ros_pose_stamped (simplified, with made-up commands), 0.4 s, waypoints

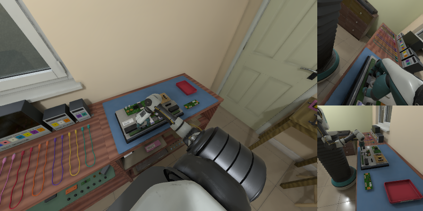R 408 -281 74, 0 0 -100, 25 97 1, 29, tips 14 17 124, 15 76 125, 6 46 62, -10 43 56, -22 42 50. Base. Head -46 46. Camera 51 -63 713, 48 -50 -72, -72 -70 0
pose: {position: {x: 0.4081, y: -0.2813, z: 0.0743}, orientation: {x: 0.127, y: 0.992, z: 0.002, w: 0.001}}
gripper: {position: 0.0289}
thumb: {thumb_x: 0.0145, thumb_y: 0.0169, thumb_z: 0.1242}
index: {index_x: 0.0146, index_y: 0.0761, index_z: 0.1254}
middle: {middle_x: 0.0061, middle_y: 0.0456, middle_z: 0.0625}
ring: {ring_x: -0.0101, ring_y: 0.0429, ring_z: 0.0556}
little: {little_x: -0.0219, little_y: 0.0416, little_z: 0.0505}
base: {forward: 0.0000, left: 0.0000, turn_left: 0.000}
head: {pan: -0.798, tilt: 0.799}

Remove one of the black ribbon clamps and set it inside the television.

pose: {position: {x: 0.4078, y: -0.2816, z: 0.0741}, orientation: {x: 0.131, y: 0.991, z: 0.002, w: 0.001}}
gripper: {position: 0.0361}
thumb: {thumb_x: 0.0143, thumb_y: 0.0112, thumb_z: 0.1246}
index: {index_x: 0.0145, index_y: 0.0825, index_z: 0.1257}
middle: {middle_x: 0.0061, middle_y: 0.0448, middle_z: 0.0631}
ring: {ring_x: -0.0106, ring_y: 0.0424, ring_z: 0.0558}
little: {little_x: -0.0215, little_y: 0.0416, little_z: 0.0505}
base: {forward: 0.0000, left: 0.0001, turn_left: 0.000}
